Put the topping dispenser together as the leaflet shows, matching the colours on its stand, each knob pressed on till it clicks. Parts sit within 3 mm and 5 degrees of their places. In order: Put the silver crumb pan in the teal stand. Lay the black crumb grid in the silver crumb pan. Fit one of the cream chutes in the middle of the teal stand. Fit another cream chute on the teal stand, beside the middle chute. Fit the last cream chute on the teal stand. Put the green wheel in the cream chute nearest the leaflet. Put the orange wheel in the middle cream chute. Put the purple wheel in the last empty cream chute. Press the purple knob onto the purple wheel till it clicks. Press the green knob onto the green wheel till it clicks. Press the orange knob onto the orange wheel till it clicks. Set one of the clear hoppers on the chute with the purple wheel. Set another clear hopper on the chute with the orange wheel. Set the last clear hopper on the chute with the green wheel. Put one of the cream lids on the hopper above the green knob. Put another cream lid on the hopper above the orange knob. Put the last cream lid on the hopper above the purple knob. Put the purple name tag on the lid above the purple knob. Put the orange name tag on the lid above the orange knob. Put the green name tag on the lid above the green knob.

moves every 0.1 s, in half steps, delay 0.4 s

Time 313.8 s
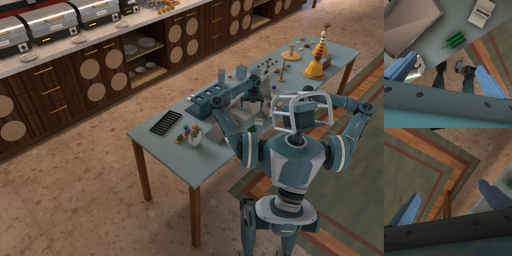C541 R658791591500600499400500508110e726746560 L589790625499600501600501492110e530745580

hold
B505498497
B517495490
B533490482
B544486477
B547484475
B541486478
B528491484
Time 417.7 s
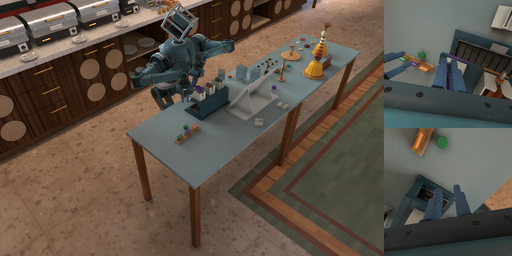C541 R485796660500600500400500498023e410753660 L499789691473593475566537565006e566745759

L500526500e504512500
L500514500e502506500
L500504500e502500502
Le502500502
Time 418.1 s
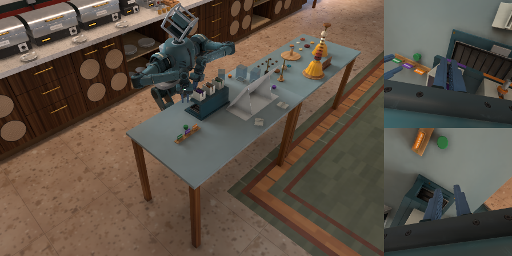C541 R485796660500600500400500498023e410753660 L499797692473593475567537565006e567749758

hold
L500500500500500502540
L500500500500500502540
L500500500500500500540
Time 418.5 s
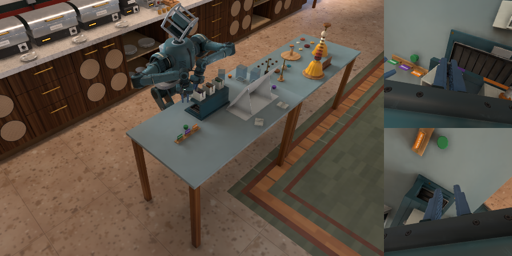C541 R485796660500600500400500498023e410753660 L499801691473593474567537565006e567750758

L500500500500500500538
hold
hold
hold
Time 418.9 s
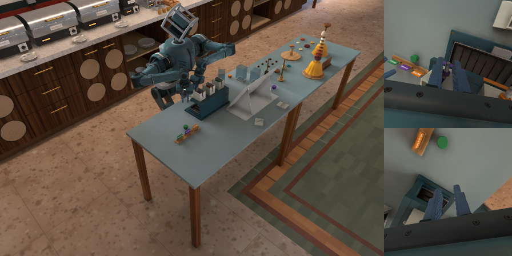C541 R485796660500600500400500498023e410753660 L499801692473593474566538565022e567751758

hold
hold
hold
hold
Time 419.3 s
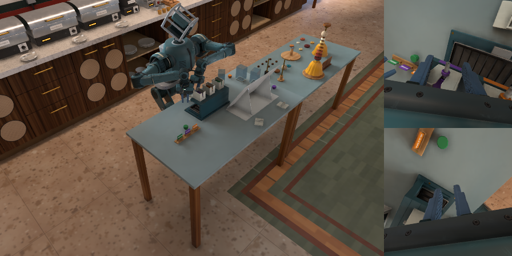C541 R485796660500600500400500498023e410753660 L499801692473593474566538565056e567751758

hold
L500496500
L506480506
L512460512
L516442515500498500500e509466520
L521428519502494500500
L529412523502486500500
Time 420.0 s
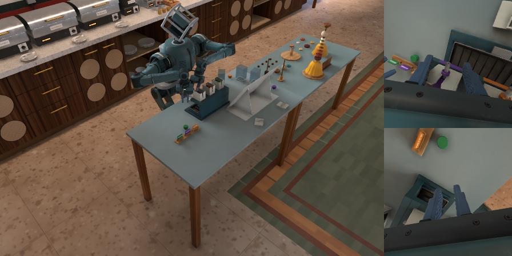C541 R485796660500600500400500498023e410753660 L499800692473593474566538565056e567751758

L541408527504480502500
L565432536504476502500e532466559
L589462545504472502500e546482575
L604484551504466504500e555500586
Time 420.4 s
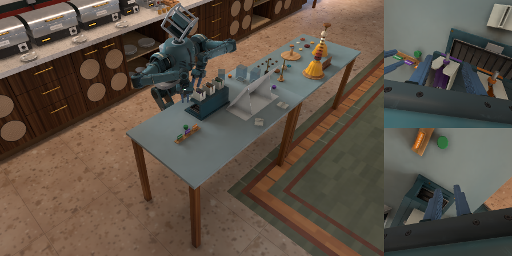C541 R485796660500600500400500498023e410753660 L503789695473593474565537566056e569744763

L608494553504464504500e553508592
L608498555504462504500e545510595
L608500553504458506500e537510595
L606500553502456506500
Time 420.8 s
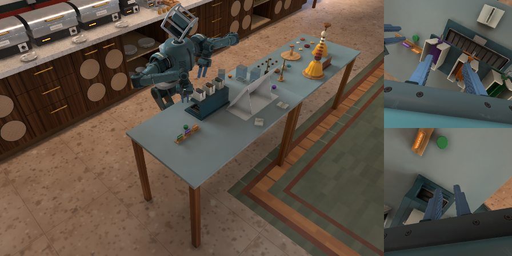C541 R485796660500600500400500498023e410753660 L516774703477593471551537578056e576737775

L606500551502454506500
L606500551502454506500
L604500551502452508500
L604502551500450510500e505516582
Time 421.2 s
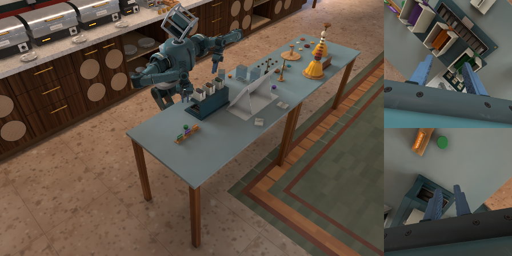C541 R485796660500600500400500498023e410753660 L540773714482593467525536590056e586739795

L604502549498450510500e498514578
L604498549498450510500
L604498549496450510500
L602500549496450510500
